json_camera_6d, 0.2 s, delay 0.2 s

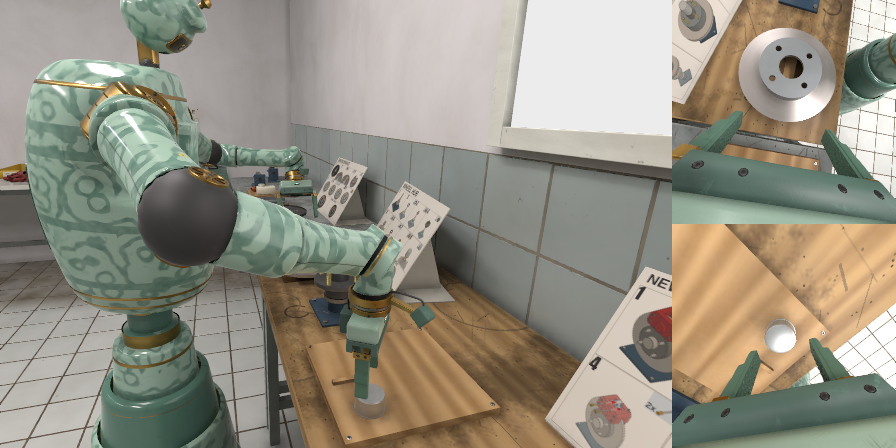R 51 246 639, -2 96 28, -29 26 -92, 69. L -129 -31 1358, 13 97 -20, -96 7 -28, 110. Base. Camera 479, 2 -96 -27
{"right": {"position": [0.051, 0.246, 0.639], "rotation": [0.958, 0.099, -0.270, -0.287, 0.264, -0.921], "gripper": 0.069}, "left": {"position": [-0.129, -0.031, 1.358], "rotation": [0.255, -0.229, -0.939, -0.959, 0.067, -0.276], "gripper": 0.110}, "base": [0.000, 0.000, 0.000]}

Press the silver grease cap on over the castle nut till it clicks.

{"right": {"position": [0.055, 0.263, 0.646], "rotation": [0.958, 0.096, -0.271, -0.287, 0.256, -0.923], "gripper": 0.060}, "left": {"position": [-0.129, -0.031, 1.358], "rotation": [0.255, -0.229, -0.940, -0.959, 0.067, -0.276], "gripper": 0.110}, "base": [0.000, 0.000, 0.000]}
